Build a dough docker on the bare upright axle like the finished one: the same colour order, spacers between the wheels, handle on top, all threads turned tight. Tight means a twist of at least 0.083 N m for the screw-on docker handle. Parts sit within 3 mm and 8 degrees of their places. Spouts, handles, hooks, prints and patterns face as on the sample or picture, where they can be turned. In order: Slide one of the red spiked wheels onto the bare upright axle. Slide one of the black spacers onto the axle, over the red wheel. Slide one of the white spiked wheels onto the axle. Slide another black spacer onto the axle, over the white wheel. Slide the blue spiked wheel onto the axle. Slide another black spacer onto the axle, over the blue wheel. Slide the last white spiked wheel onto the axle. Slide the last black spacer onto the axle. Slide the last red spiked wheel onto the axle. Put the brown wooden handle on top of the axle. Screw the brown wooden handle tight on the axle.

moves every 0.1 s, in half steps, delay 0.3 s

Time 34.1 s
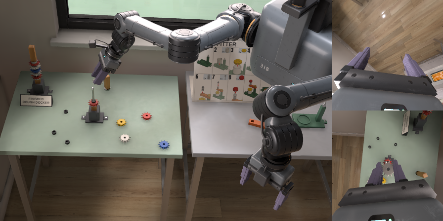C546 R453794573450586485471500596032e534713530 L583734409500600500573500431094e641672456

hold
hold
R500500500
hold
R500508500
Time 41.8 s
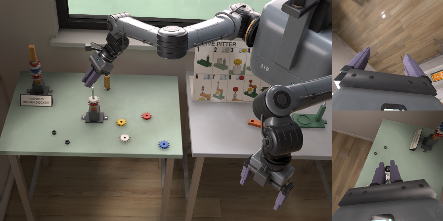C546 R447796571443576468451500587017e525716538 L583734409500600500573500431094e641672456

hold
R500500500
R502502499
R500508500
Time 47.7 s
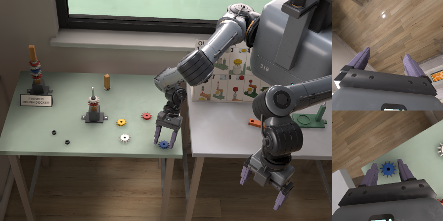C546 R526843536483585451405500532055e544727521 L583734409500600500573500431094e641672457

hold
hold
hold
hold
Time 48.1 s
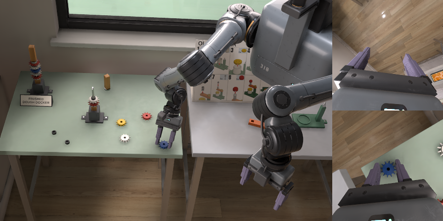C546 R526843536483585451405500532036e544727521 L583734409500600500573500431094e641672457

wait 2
R494476502500502500504
R483448507500506500500
R457432517500514500500
R433428528500524500500
R417432537500530500500
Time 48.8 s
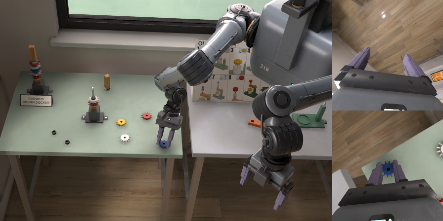C546 R525841536483585451406500533032e544725521 L583734409500600500573500431094e641672457

R410440540500532500500
R406448543500532500500
R406448543500534500500e483458526
R406448543500534500500
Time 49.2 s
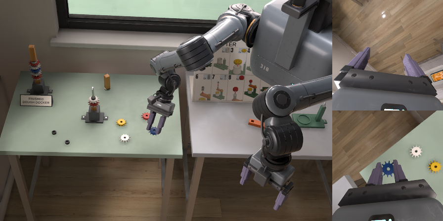C546 R512826542475585454412500548032e542713524 L583734409500600500573500431094e641672457

R406448543501534502500
R406450543501534502500
R408450542502532499500
R408448542502532499500e491474519
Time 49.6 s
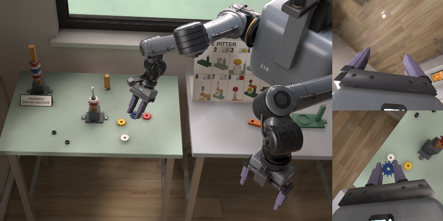C546 R492815551465585461427501568032e538703530 L583734409500600500573500431094e641672457

R408448542501534502500e488476522
R407454545501534502500e486482523
R411462544500534500500
R431482533500526500500
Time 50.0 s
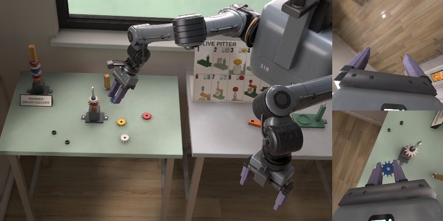C546 R471803561456586472447500585032e537698534 L583734409500600500573500431094e641672457

R456504522501516502500
R480512508501508502500
hold
hold
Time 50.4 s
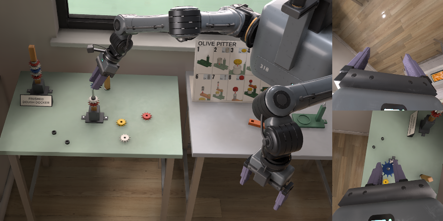C546 R453795570451585483468500595032e532696539 L583734409500600500573500431094e641673457

hold
hold
hold
R502500499
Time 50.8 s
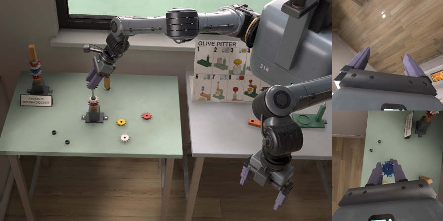C546 R450797571450585485471500596032e531697539 L583734409500600500573500431094e641673457

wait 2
R500500500
hold
R500502500
R500508500
R500516500
R500522500
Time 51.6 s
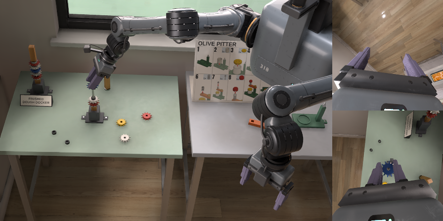C546 R450797571450585485471500596032e531697539 L583734409500600500573500431094e641673457

R500526500
R500542500
R501556502
R500548500
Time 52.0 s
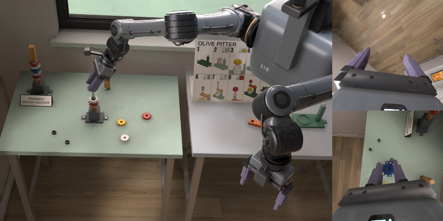C546 R450801571450585485471500596032e530699539 L583734409500600500573500431094e641673457

R500530500
R500514500
hold
hold
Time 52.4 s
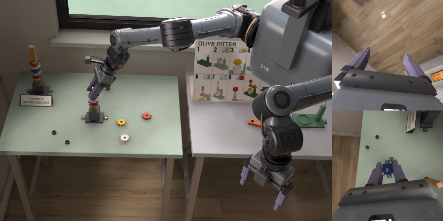C546 R450811571450585485471500596032e528706539 L583734409500600500573500431094e641673457

R502502499499500498515
hold
R500502500500500500500
hold
hold
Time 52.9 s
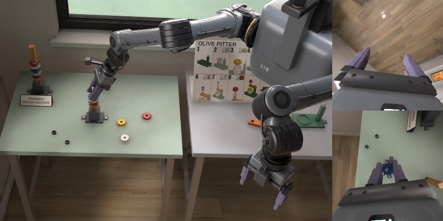C546 R450812571450585485471500596032e527707539 L583734409500600500573500431094e641673457

hold
R500484500
R500460500e509470502
R496434495500498500500e516452504
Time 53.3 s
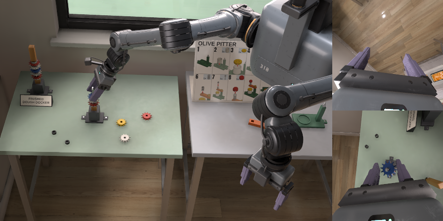C546 R450812571450585485471500596047e527708539 L583734409500600500573500431094e641673457

R490418486500496500500e521448502
R478434467500492500500e517464501
R464478442500484500500
R455520428500480500486
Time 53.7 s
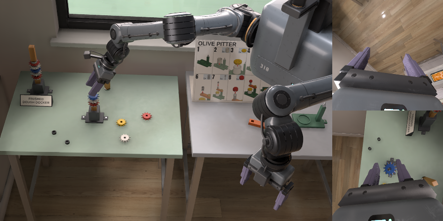C546 R450802570450585484470500595047e529702539 L583734409500600500573500431094e641672457

R452548425500480500500
R452562425500480500500
R455566426500480500500
R458572429500482500500
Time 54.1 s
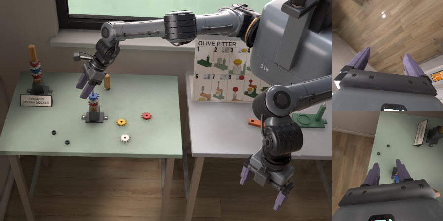C546 R441799557452585478459500591047e530700539 L583734409500600500573500431094e641672457

R461580439500484500500
R469590453498488501500e477590515
R479600467499490502500e484596515
R490594480e491588513
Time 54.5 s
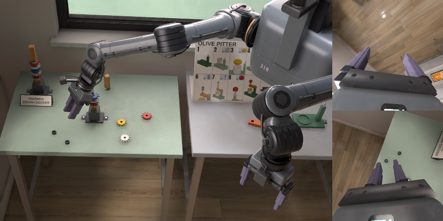C546 R431814541457586472446500584033e523714541 L583734409500600500573500431094e641672457

R496572493e498568509
R498546501
R500520500
R500504500500500500500
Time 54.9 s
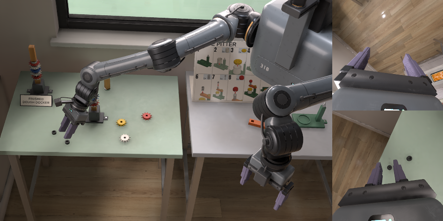C546 R427834534458585470441500581033e519733544 L583734409500600500573500431094e641672456

hold
hold
R500518500
R498534499
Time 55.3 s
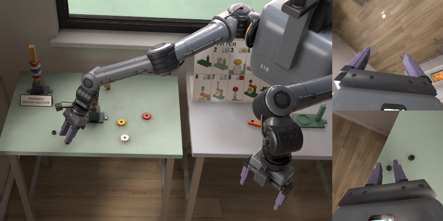C546 R427838534458585469441500581033e519739545 L583734409500600500573500431094e641672457

R500532500
R501518502
hold
R500502500
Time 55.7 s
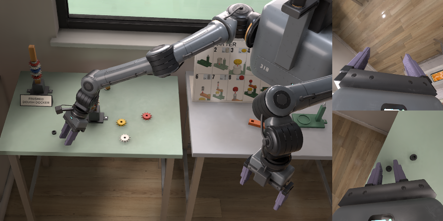C546 R427843534458585469441500581033e519742547 L583734409500600500573500431094e641672457

R500500500500500500481
hold
hold
hold
hold
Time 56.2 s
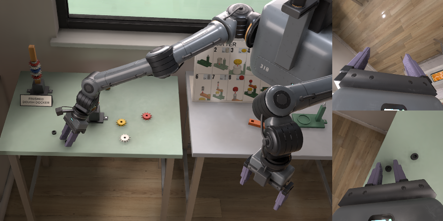C546 R427844534458585469441500581033e519743547 L583734409500600500573500431094e641672457

hold
hold
R500500500500500500495
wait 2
R500474500500500500504
R501446502
R502418508
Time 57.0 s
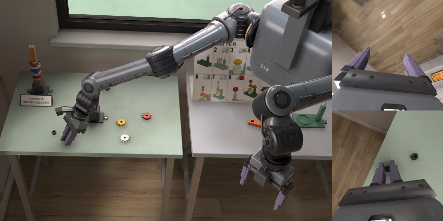C546 R427844535458585469441500581018e519743547 L583734409500600500573500431094e641672457

R511404515
R520402532500504500500
R529410548500506500500
R539422559499506498500e520434483
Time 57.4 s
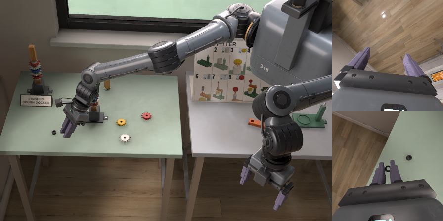C546 R428831536457585469441500581017e520735544 L583734409500600500573500431094e641672457

R546430568499508498500e519438488
R547438573501510498500e517444493
R550442575502508499500
R550444577500508500500
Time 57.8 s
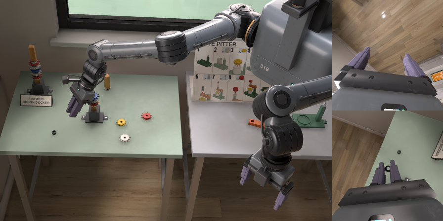C546 R435812547456585471445500584017e525720538 L583734409500600500573500431094e641672457

R548452575499508498500
R536476558499506498500
R524502539500506500500
R512510519
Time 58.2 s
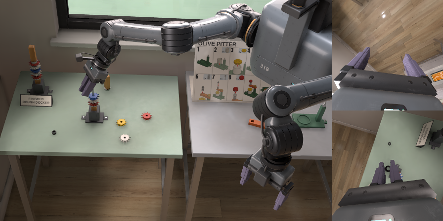C546 R446799563454585474451500587017e528709537 L583734409500600500573500431094e641672457

R504504507
hold
hold
R500508500
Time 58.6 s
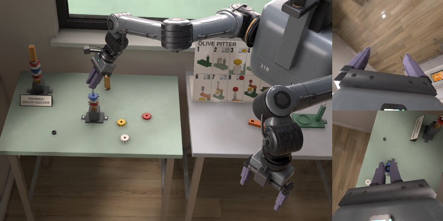C546 R451798570453585476454500589017e528707538 L583734409500600500573500431094e641672456

R500516500
R500522500
R500524500
R500534500
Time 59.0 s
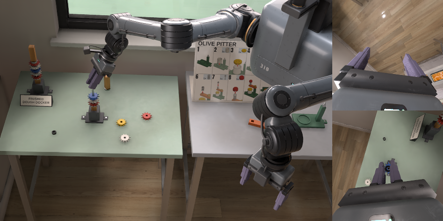C546 R450799570453585476454500589017e528707538 L583734409500600500573500431094e641672457

R501544502
R500538500
R500526500
R500512500
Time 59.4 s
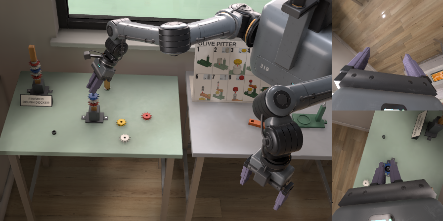C546 R450806571453585476454500589017e526711538 L583734409500600500573500431094e641672457

hold
hold
R500500500499500498515
hold
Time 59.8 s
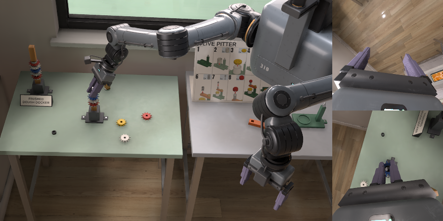C546 R450810571453585476454500589017e525715538 L583734409500600500573500431094e641672457

hold
hold
hold
hold
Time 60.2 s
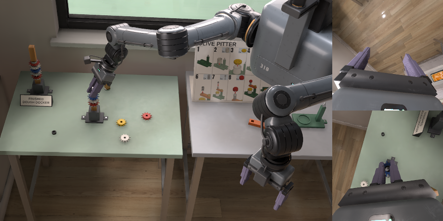C546 R450810571454585476454501589017e525715539 L583734409500600500573500431094e641672457

hold
hold
R507490502500500500523
R519474509e508476498
R541470519e511468497
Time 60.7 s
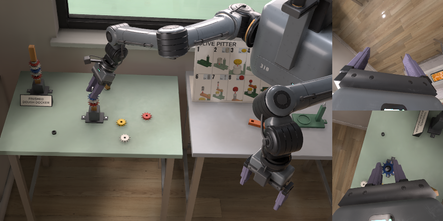C546 R450810571454585476454501589032e525715539 L583734409500600500573500431094e641672457

R566482526500498500500
R580508509500496500500
R576534475500496500500
R565550445500494500500
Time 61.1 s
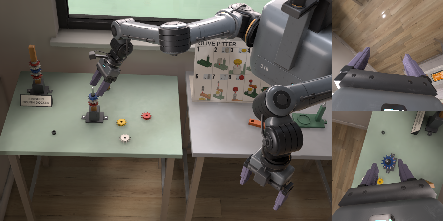C546 R457805574454585476454500589055e526711538 L583734409500600500573500431094e641672457

R549556429500492500500
R541560423500492500500
R539562421500494500500e557532454
R538564424500494500500e557530460
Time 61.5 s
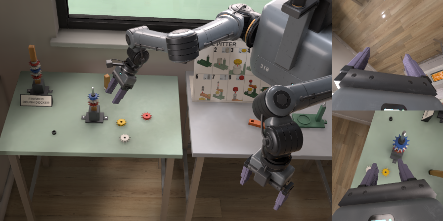C546 R473813567454585474450500587055e533713531 L583734409500600500573500431094e641672457

R535566429500494500500
R527564444500494500500
R517554466
R508536485
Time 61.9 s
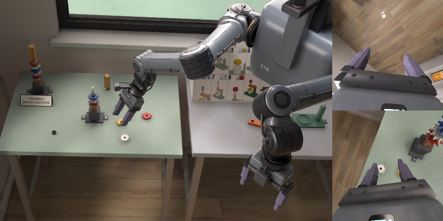C546 R481827550456585471446500584055e545720521 L583734409500600500573500431094e641672457

hold
R500502500
hold
R500500500
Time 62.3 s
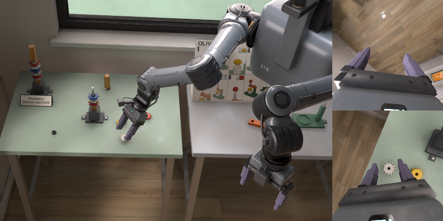C546 R484837543456585470444500583055e551727518 L583734409500600500573500431094e641672457

R500510500
R500528500502498499500
R501534502
R500524500500500500500
R500512500
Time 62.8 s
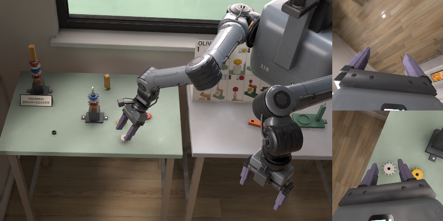C546 R484838543456585471444500583055e551728518 L583734409500600500573500431094e641672457

hold
hold
R500500500500500500472
hold
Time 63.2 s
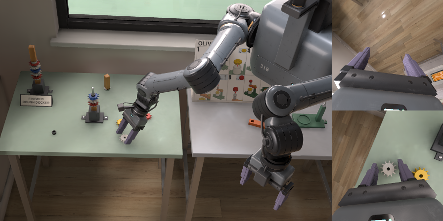C546 R484843543457585471443500582055e550732518 L583734409500600500573500431094e641672457

hold
hold
hold
hold
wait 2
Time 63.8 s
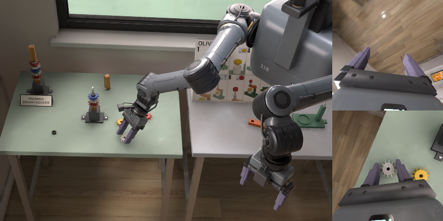C546 R484843543457585471443500582039e550732518 L583734409500600500573500431094e641672457

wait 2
R499476502499502498504
R493446506e498462501
R479418515500506500500e495442504
R468406524500512500500e494432508
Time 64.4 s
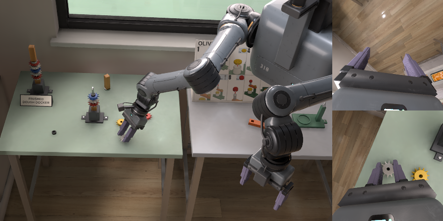C546 R484843543457585471444500583032e550732518 L583734409500600500573500431094e641672457

R460402533500518500500
R455404537500520500500
R451406538500520500500
R449408540500518500500
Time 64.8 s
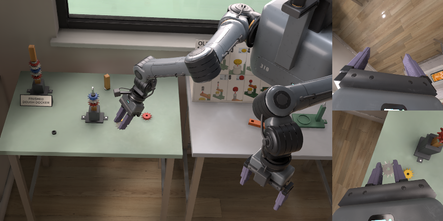C546 R479824547455585474450500586032e549721519 L583734409500600500573500431094e641672456

R444412544500518500500
R439422548500518500500e472452533
R429446557500512500500e453468544
R424472560500506500500e438488550
